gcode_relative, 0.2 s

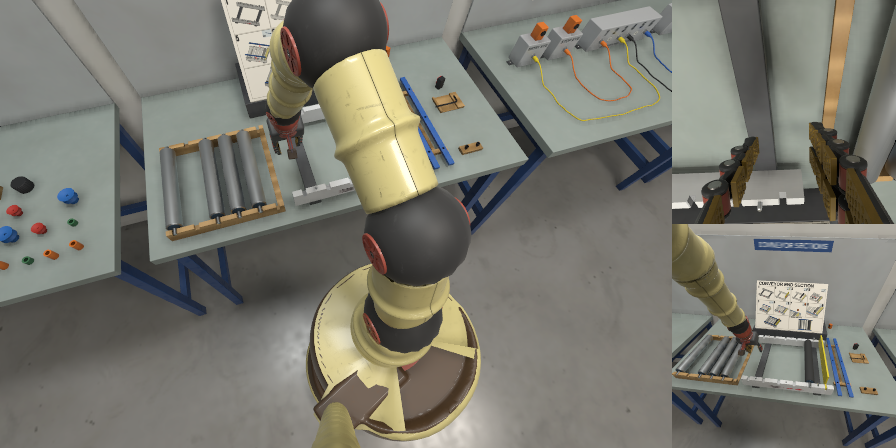R 643 -149 114, 38 -15 -91, 37 93 0, 52. Base. Camera 27 151 903, 34 -28 -90, -62 -78 0

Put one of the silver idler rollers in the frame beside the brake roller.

G91 G1 X16.6 Y43.7 Z-4.4 A-0.1 B0.6 C0.0 S51.7
